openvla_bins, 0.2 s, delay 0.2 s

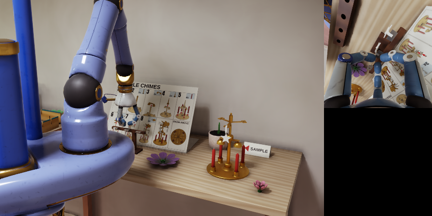R -156 75 1511, -1 96 27, 44 -23 87, 13, tips 0 -14 133, 13 7 133, -13 7 133. Base. Camera 598, 1 -96 -27

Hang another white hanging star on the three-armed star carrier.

128 131 129 128 128 128 23 128 128 128 128 128 128 128 128 128 128 128 128
